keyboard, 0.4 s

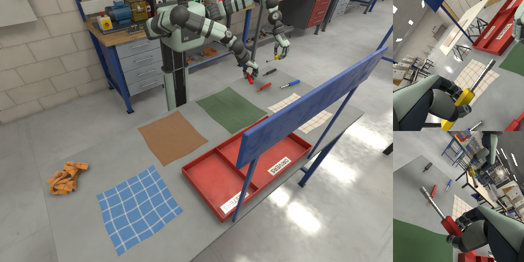R 281 585 976, 0 100 0, 99 0 15, 16, tips 12 24 104, 17 52 105, 3 53 105, -11 54 102. L 460 526 1090, 0 100 0, -58 0 82, 18, tips 13 -22 105, 18 -52 106, 4 -53 105, -10 -52 102. Base. Camera 770, -1 72 69, 100 1 0

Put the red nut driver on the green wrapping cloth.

R> a28 f19 s4 e13 x15 L> a13 f19 s1 x15
